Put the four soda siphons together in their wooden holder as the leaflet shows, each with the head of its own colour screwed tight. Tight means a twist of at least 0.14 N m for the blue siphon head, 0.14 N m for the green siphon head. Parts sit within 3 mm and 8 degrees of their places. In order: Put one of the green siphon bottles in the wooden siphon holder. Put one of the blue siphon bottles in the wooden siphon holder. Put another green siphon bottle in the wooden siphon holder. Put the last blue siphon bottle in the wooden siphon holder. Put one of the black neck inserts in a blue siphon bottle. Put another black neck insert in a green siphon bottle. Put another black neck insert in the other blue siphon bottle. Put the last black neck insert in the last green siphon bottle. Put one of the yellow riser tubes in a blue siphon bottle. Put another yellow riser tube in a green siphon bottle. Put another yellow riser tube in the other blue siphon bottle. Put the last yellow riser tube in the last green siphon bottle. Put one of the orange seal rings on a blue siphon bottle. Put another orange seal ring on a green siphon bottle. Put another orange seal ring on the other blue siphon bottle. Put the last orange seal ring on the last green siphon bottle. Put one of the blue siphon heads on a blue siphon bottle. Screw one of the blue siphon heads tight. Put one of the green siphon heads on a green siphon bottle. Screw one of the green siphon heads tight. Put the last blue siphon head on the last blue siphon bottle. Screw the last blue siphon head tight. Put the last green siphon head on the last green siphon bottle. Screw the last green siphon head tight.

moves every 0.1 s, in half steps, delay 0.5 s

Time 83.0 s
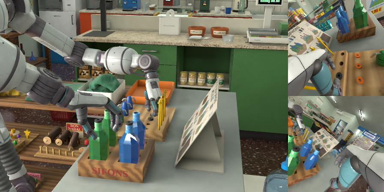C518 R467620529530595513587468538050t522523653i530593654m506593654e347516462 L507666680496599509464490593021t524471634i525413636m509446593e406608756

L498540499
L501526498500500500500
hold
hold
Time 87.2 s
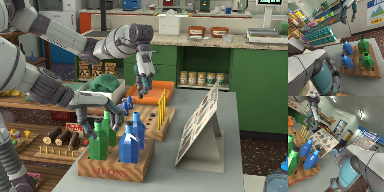C518 R467620529530595512587468538050t522523653i530593654m506593654e347516462 L495620626492599512464485592009t524463634i526424636m509445580e431599731

L498526489
L502516501
hold
hold
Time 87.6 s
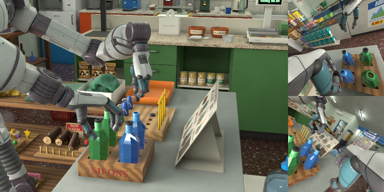C518 R467620529530595512587468538050t522523653i530593654m506593654e347516462 L492618606491599514464484592009t524463634i526424636m509445580e438598715

hold
L501510498501502498500
L501520498504502498500
L499522497
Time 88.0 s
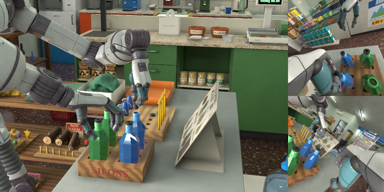C518 R467620529530595513587468538050t522523653i530593654m506593654e347516462 L491623601490598514464483592009t524463634i526424636m509445580e438601712

L499516497
L500514500
L500516500
L500518500
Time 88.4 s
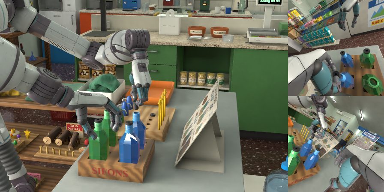C518 R467620529530595513587468538050t522523653i530593654m506593654e347516462 L491624601491599515464483592009t524463634i526424636m509445579e438601712

L500522500
L500522500
L500520500
L500510500
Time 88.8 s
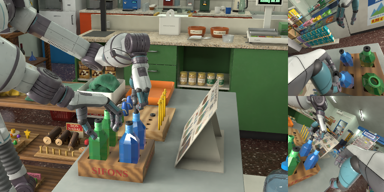C518 R467620529530595513587468538050t522523653i530593654m506593654e347516462 L491628601491598516465482592009t524463634i526424636m509445579e437602711

hold
hold
Lt500496498i501505498m500500499
Lt500499499i500502499
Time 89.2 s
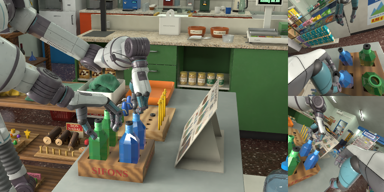C518 R467620529530595513587468538050t522523653i530593654m506593654e347516462 L491632601491598516465482592009t524463634i526424636m509445580e436604712

Lt500501500i500499500m500500501
Lm500500501
Lt500501500i500498500
Lt500502500i499497500m500500502
Lt500505500i499493500m500501507
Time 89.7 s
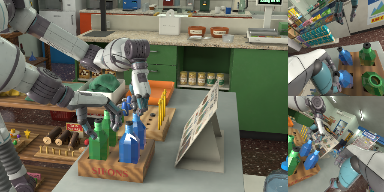C518 R467620529530595513587468538050t522523653i530593654m506593654e347516462 L491633601491598516465482592009t524464634i526424636m509445579e436604712

Lt500508500i499491500m500500507
Lt500505500m500500507
Lm500500506
L500498500t500499500m500501505
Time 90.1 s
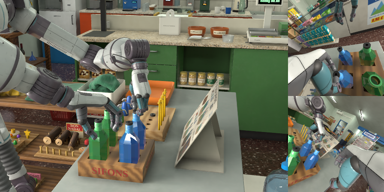C518 R467620529530595513587468538050t522523653i530593654m506593654e347516462 L491633601491598516465482592010t524464634i526423636m509445580e436604712

L502482501m500500503
L501464506
L503454528e508476524
L504462557e498480548
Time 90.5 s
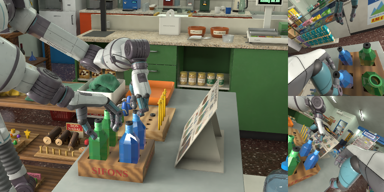C518 R467620529530595513587468538050t522523653i530593654m506593654e347516462 L491633601491598516465482592021t524471634i525414636m509445588e436604712

L509482586498500499500e482490569
L513502606
L515516614497498501500
L513520613
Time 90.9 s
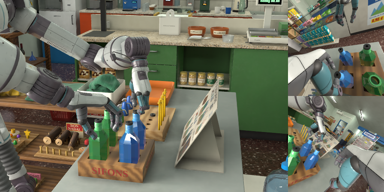C518 R467620529530595513587468538050t522523653i530593654m506593654e347516462 L491630601492598516465482592021t524471634i525413636m509446593e437603712

L512524612498500499500
L513526610
L511532609
L512532607498500499500
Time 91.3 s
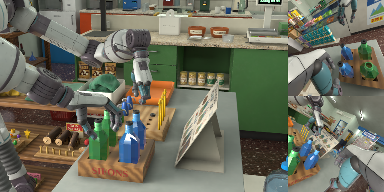C518 R467620529530595513587468538050t522523653i530593654m506593654e347516462 L493625617493599515465483592021t524470634i525413636m509445593e433600725

L512536607
L514538608498500499500
L513542606
L511544605498500499500
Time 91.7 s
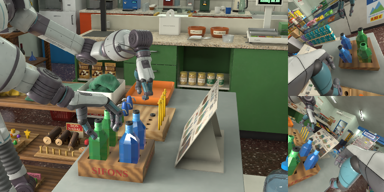C518 R467620529530595513587468538050t522523653i530593654m506593654e347516462 L496630641493599513464485592021t524470634i525413636m509445593e424601742

L511550602
L513552599498500499500
L522564585
L530572569
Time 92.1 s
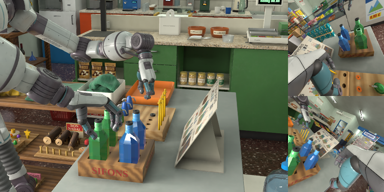C518 R467620529530595513587468538050t522523653i530593654m506593654e346516462 L498637663494599512464487592021t524470634i525413636m509445593e413601755

L535574539499500497500e502512489
L536564514
L525548502
L514532497
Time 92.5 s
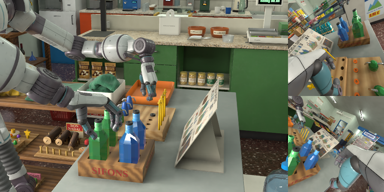C518 R467620529530595513587468538050t522523653i530593654m506593654e347516462 L501647684495599510464488593021t524470634i525413636m509445593e404601764

L504516498
hold
hold
hold
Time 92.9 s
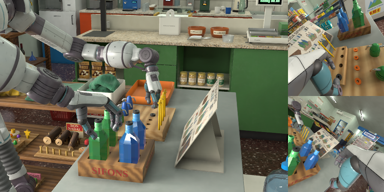C518 R467620529530595512587468538050t522523653i530593654m506593654e347516462 L508662694496599509464490593021t524471634i525413636m509445593e403604762

L500520500
L500536500
L498540499
L501526498
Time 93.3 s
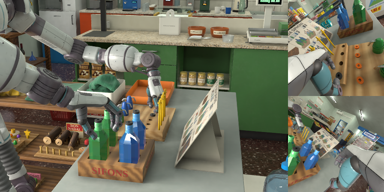C518 R467620529530595513587468538050t522523653i530593654m506593654e347516462 L509666694496599510464489593021t524470634i525413636m509445593e404605760

L501512498
hold
hold
hold
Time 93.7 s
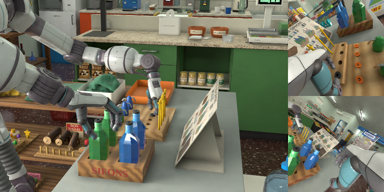C518 R467620529530595513587468538050t522523653i530593654m506593654e347516462 L509670694496599510464489593021t524470634i525413636m509445593e404607759

Lt500498500i500501501
Lt500495500i500504501
hold
Li501505500
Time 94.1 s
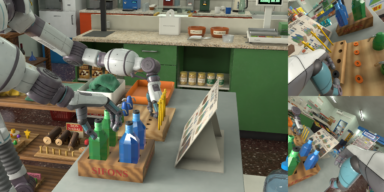C518 R467620529530595513587468538050t522523653i530593654m506593654e347516462 L509673694496599510464490593020t524470634i525414635m509445593e404608758

Lt500498499i501505500
Li501505500
Lt500498500i500504501
Lt500497500i500504500
Lt500501500i499500500
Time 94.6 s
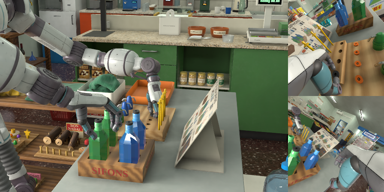C518 R467620529530595513587468538050t522523653i530593654m506593654e347516462 L509673693496599509464490593014t524466634i526417635m509445593e404608758

Lt500499499i500502499m500500499
L501500503t500498499m500500496
L501484503t500497499i500503499
L499464502t500497499i500504499m500500496
L496450500t501496499i501504499m500500496
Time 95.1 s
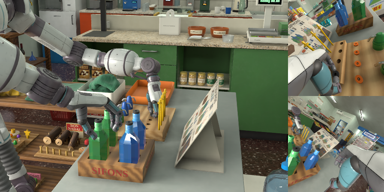C518 R467620529530595513587468538050t522523653i530593654m506593654e347516462 L509673693496599510464490593009t524464633i526423636m509445593e404608758

L488448497i501505499m500500496
L475438484499500502500t500494498i501506498m500500496
L464426467501500503500m500500496
L459420445t500493498i501506497m500500496
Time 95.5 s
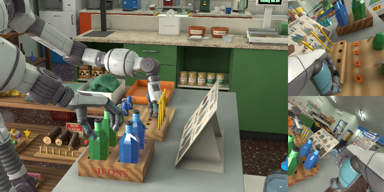C518 R467620529530595513587468538050t522523653i530593654m506593654e347516462 L509673694496599510464490593009t524464633i526423635m509445589e404608759

L459422431501500503500e513482506
L460424422m500499497
L459426419501500503500
L458430414501500503500
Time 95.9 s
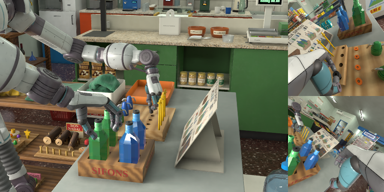C518 R467620529530595513587468538050t522523653i530593654m506593654e347516462 L507661693496599510464490593009t524464633i527424636m509445584e403604762

L458434414501500503500
L456438413500500504500
L456442410
L455448407501500503500
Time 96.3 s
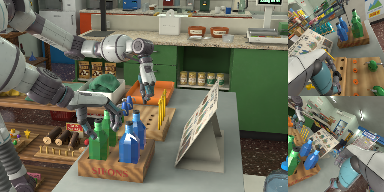C518 R467620529530595513587468538050t522523653i530593654m506593654e347516462 L498645680496599511464488592009t524464634i526424636m509445580e404601764

L453454403502500504500
L453458403
L450466399501500503500
L449474398
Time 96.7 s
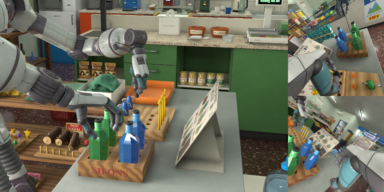C518 R467620529530595513587468538050t522523653i530593654m506593654e347516462 L489631662494599511464487592009t524464634i527424636m509444579e411600759

L449480398501500503500
L449490398
L452500400
L458516416499502502500
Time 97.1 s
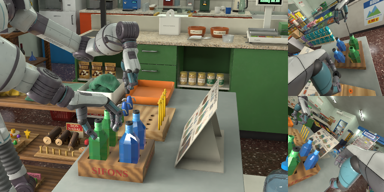C518 R467620529530595512587468538050t522523653i530593654m506593654e347516462 L479620642493599513464486592009t524464634i527424636m509444579e419600749

L471530438
L483536468
L493530488500500500500
L498516499
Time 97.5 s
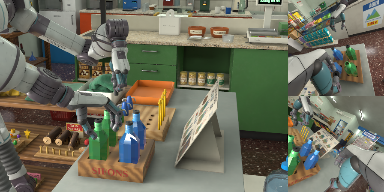C518 R467620529530595512587468538050t522523653i530593654m506593654e347516462 L468616621491599513464484592009t524464634i527424636m509444579e428602735

L500506500
hold
hold
L501506498504500498500
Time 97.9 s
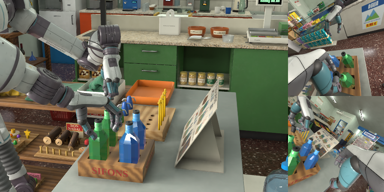C518 R467620529530595513587468538050t522523653i530593654m506593654e347516462 L462621607490599514465484592009t524464634i527424636m509444579e430606725

L503512499508500495500
L501518498
L501520498504500498500
L500518500
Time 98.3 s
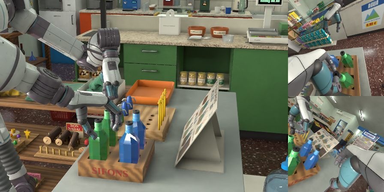C518 R467620529530595513587468538050t522523653i530593654m506593654e347516462 L462623607490599514465484592009t524464634i527424636m509444579e429607725

L500516500
L499520502
L500524500
L500522500
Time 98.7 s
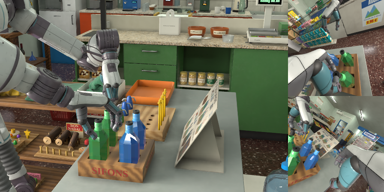C518 R467620529530595513587468538050t522523653i530593654m506593654e347516462 L462625607492598517464481592009t524464634i527424636m509444579e429607724

L500520500
L500512500
hold
L500500500
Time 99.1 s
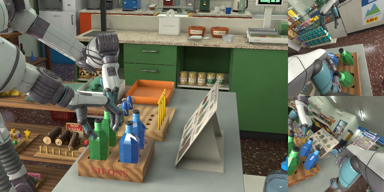C518 R467620529530595513587468538050t522523653i530593654m506593654e347516462 L462629607493598518464481591009t524464634i527424636m509444579e428608724

hold
Lt501495497i501505498
Lt500498499i500502499
Lt500501500i500499500
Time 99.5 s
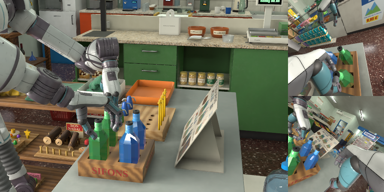C518 R467620529530595513587468538050t522523653i530593654m506593654e347516462 L462633607493598518464481591009t524464634i527424636m509444579e427610724

hold
Lt500501500i500498500
Lt500502500i500497500m500500501
Lt500505500i499494500m500501507
Lt500507500i499491500m500500507
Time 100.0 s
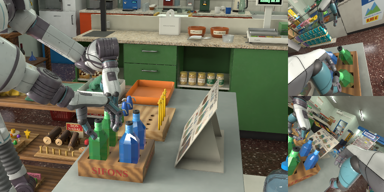C518 R467620529530595513587468538050t522523653i530593654m506593654e347516462 L462633607493598518464481591009t524464634i526424636m509444579e427610724

Lm500500507
Lt500502500m500500507
L500498500m500501506
L500486500
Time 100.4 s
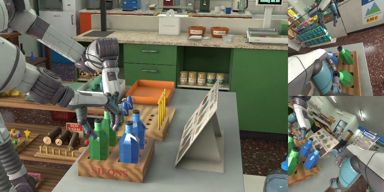C518 R467620529530595513587468538050t522523653i530593654m506593654e347516462 L462633607493598518464481591012t524465634i526421636m509444580e427610724

L500474500m500500502
L500462500
L500458500
L500464500
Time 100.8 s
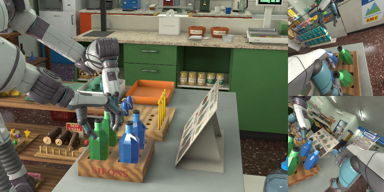C518 R467620529530595513587468538050t522523653i530593654m506593654e347516462 L462633607493598518464481591021t524471634i525413636m509445590e427610724

L500478500
L500490500
hold
hold
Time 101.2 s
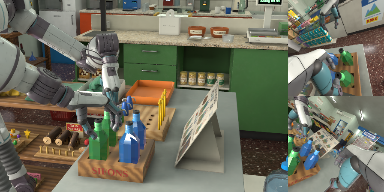C518 R467620529530595513587468538050t522523653i530593654m506593654e347516462 L462628607493598518464481591021t524471634i525413636m509445593e428608724

hold
Lt500501501i500498502m500500501
Lt500507509i500490511m499499514
Lt501521518i502474518m498487538
